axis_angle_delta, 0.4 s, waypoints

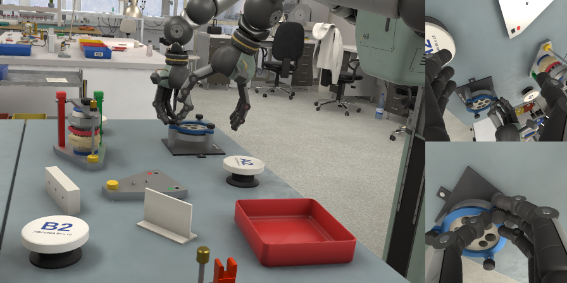R 660 -31 944, 0 0 -100, 81 -59 0, 16, tips 0 -15 145, 23 8 144, 0 19 148, -23 8 144. L 599 230 1034, 35 -22 -91, 93 1 36, 109, tips 0 64 145, 23 -63 146, 0 -63 146, -23 -63 146. Base. Camera 737 1217 1241, -14 -95 -27, -99 13 8

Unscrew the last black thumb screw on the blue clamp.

right position: 0.0 -0.1 0.0; rotation: -0.06 -0.05 -1.00 2.9; gripper: 1.8; thumb: 0.0 -0.1 0.0; index: 0.0 0.1 0.0; middle: 0.0 0.1 0.0; ring: 0.0 0.0 0.0
left position: 0.0 0.0 0.0; gripper: 10.9; thumb: 0.0 0.1 0.0; index: 0.0 0.0 0.0; middle: 0.0 0.0 0.0; ring: 0.0 0.0 0.0
base: 0.0 0.0 0.0
